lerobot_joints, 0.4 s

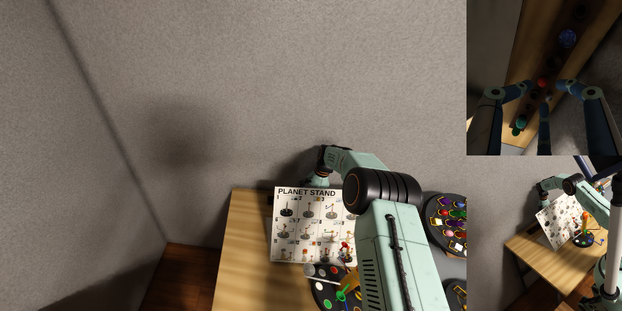R joints 8 55 56 1 62 -4, 639 -93 72, -1 1 -100, 100 -8 -1, 44, tips 0 -30 147, 26 15 147, -26 15 147. Torso joints 288. Base. Camera 58 221 733, 79 10 -61, 12 -99 0
{"j1.pos": 8.1, "j2.pos": 55.3, "j3.pos": 56.3, "j4.pos": 1.3, "j5.pos": 62.3, "j6.pos": -4.3, "grip.pos": 31, "thumb_x.pos": 0.0, "thumb_y.pos": -29.5, "thumb_z.pos": 147.0, "index_x.pos": 26.2, "index_y.pos": 15.0, "index_z.pos": 147.1, "middle_x.pos": -26.3, "middle_y.pos": 14.8, "middle_z.pos": 146.7, "t1.pos": 287.9, "forward.pos": 0.0, "left.pos": 0.0, "turn_left.pos": 0.0}

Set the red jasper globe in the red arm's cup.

{"j1.pos": 8.0, "j2.pos": 57.2, "j3.pos": 57.9, "j4.pos": 0.9, "j5.pos": 58.4, "j6.pos": -4.0, "grip.pos": 22, "thumb_x.pos": 0.0, "thumb_y.pos": -22.5, "thumb_z.pos": 146.1, "index_x.pos": 19.8, "index_y.pos": 11.2, "index_z.pos": 146.1, "middle_x.pos": -20.1, "middle_y.pos": 12.1, "middle_z.pos": 145.8, "t1.pos": 287.9, "forward.pos": 0.1, "left.pos": 0.0, "turn_left.pos": 0.0}
